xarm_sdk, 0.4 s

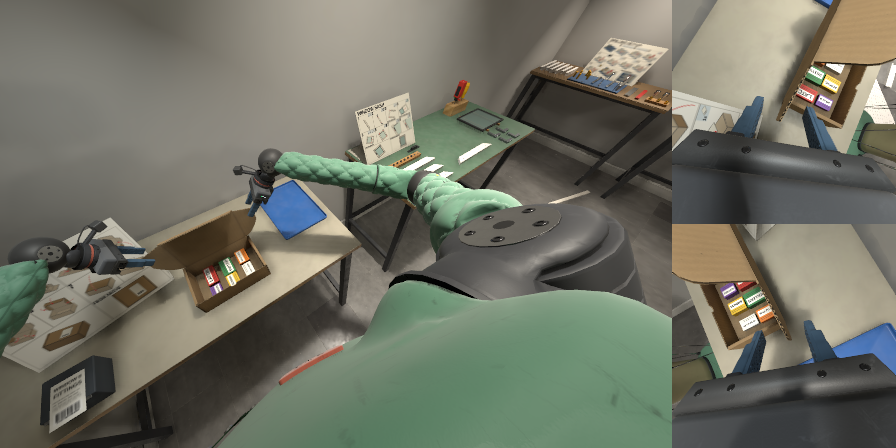R 765 -132 221, 16 55 -82, 96 -28 0, 54. L 773 221 217, 15 -56 -81, -97 -25 0, 56. Base. Camera 126 -44 844, 49 -38 -79, -60 -80 1
right.set_servo_cartesian([765.1, -132.3, 220.6, 180.0, -35.1, 73.9])
right.set_gripper_position(420)
left.set_servo_cartesian([772.7, 221.2, 216.8, -179.9, -35.5, -75.7])
left.set_gripper_position(430)
base.move(0.0, 0.0, 0.0)

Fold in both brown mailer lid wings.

right.set_servo_cartesian([768.9, -118.6, 202.3, 179.3, -35.3, 74.8])
left.set_servo_cartesian([773.2, 208.9, 201.9, -179.7, -35.3, -75.7])
